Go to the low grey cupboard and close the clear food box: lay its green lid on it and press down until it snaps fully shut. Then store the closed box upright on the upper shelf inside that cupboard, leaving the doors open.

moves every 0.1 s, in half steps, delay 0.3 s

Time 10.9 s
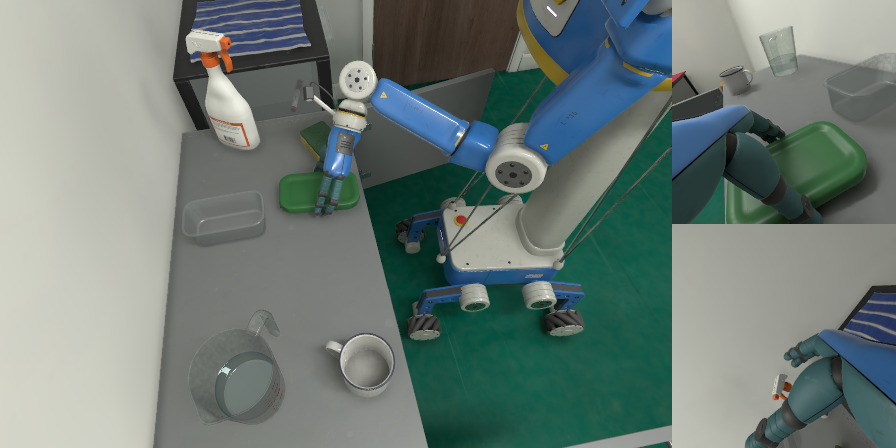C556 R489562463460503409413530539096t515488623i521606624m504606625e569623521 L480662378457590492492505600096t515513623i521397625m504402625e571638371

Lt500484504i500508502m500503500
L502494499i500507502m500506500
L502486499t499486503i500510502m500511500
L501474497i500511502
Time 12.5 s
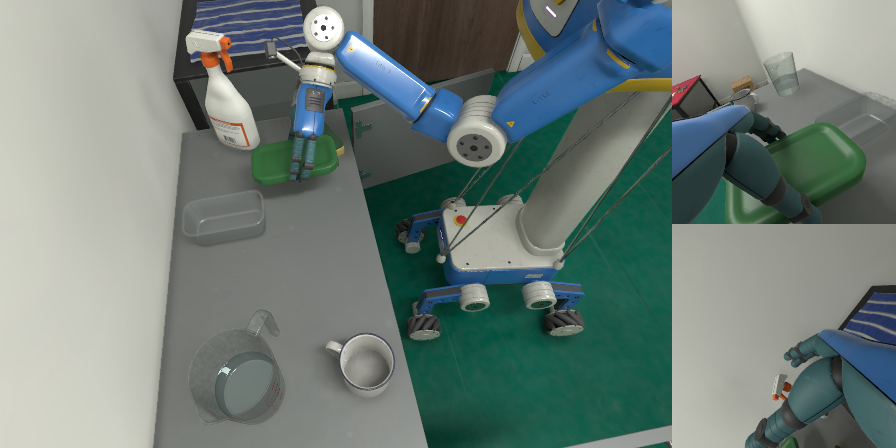C556 R489562463460503409413530539096t515488623i521606624m504606625e569623521 L468640382464592489485506599091t515509624i521402626m504403625e553628380

hold
hold
L492498488e489494488
L477498477503500501500e477490474
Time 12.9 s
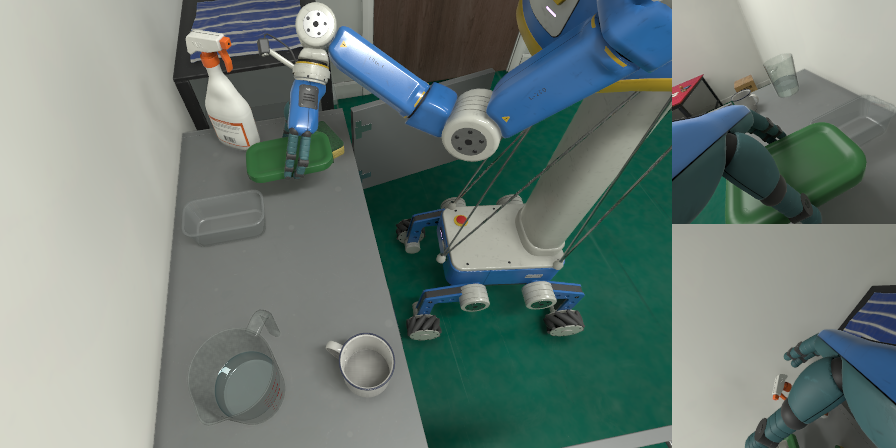C556 R489562462460503409413530539096t515488623i521606624m504606625e569623521 L467640382464592489484506599091t515509624i521402626m504403625e552627381

L457498459507500500500e461480457
L441500446512500499500e453474457
L431500436512500499500t500486503i499508501m501509500e451468464
L426500432512500499500
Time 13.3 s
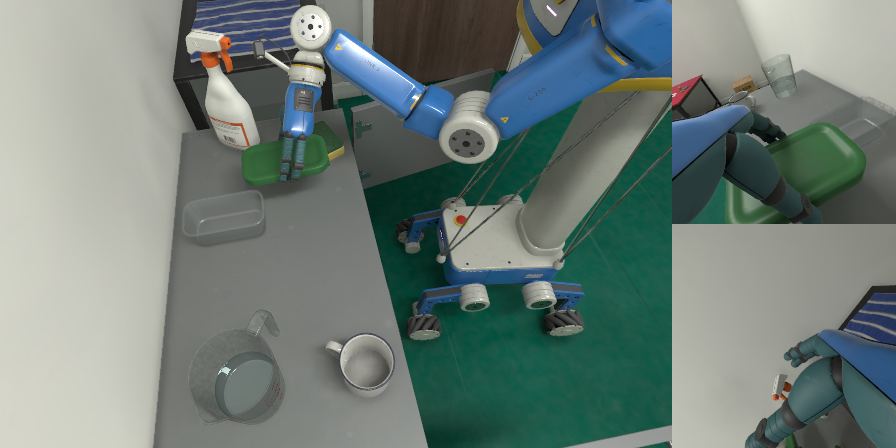C556 R489562463460503409413530539096t515488623i521606624m504606625e569623521 L463640379464593490484504599091t515509624i521402626m504403625e548625377

L426500435512502499500
L426500435512502499500
L432504440510502500500
L442508448508500502500
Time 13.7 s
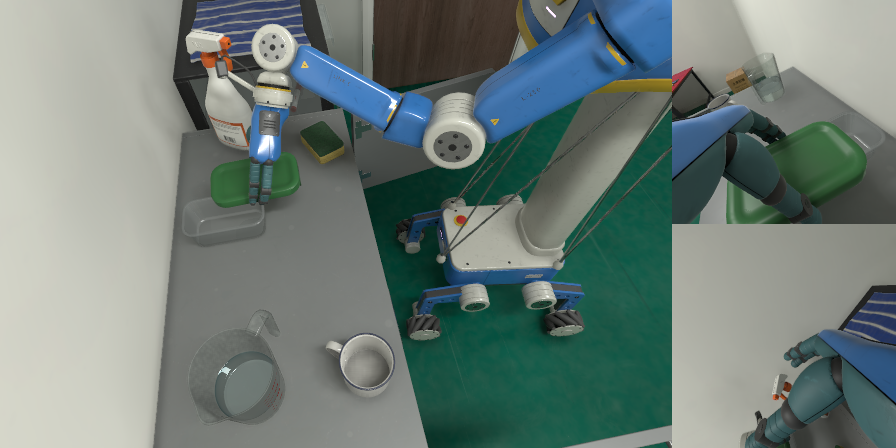C556 R489562462460503409413530539096t515488623i521606624m504606625e569623521 L448641366465594498484496599092t515510624i521402626m504403625e538618370

L459514465506500501500
L477520484
L492520498503500501500
L501516504
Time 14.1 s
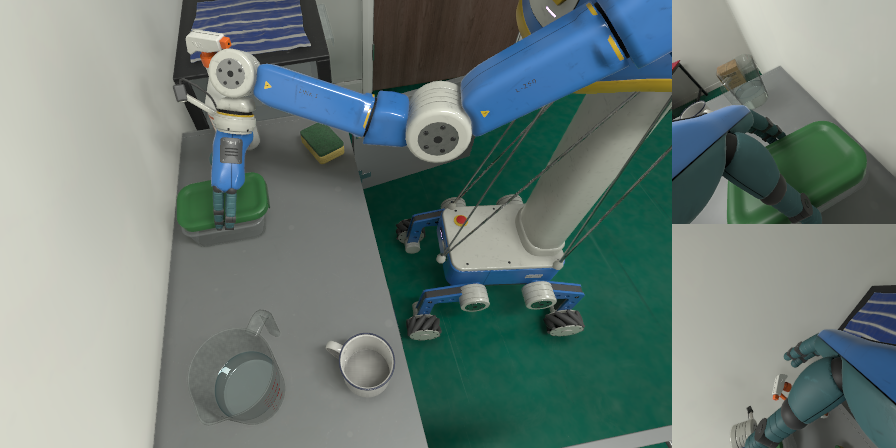C556 R489562462460503409413530539096t515488623i521606624m504606625e569623521 L435643357465594504485490598092t515510624i521402626m504403625e530609367

L501506509
L502502511
L504498509
L510498508498500501500
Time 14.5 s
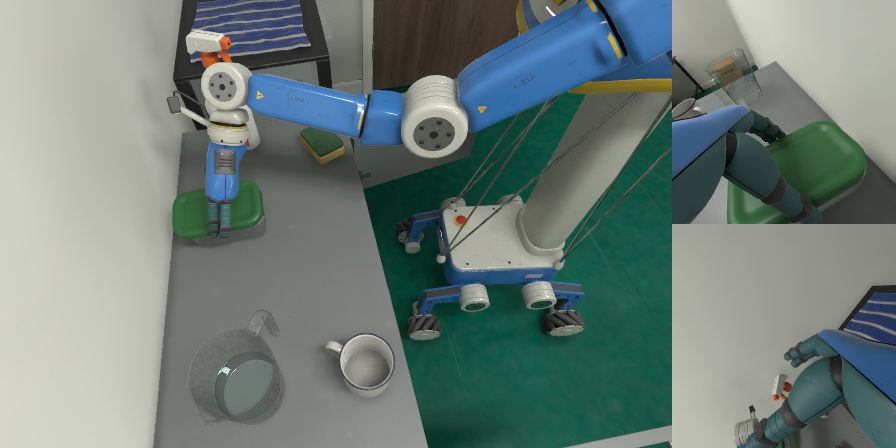C556 R489562462460503409413530539096t515488623i521606624m504606625e569623521 L434647357466594505485489598092t515510624i521402626m504403625e530608367

L512498506497500502500
L512500504494500502500
L509504503492500503500
L507506503488500504500
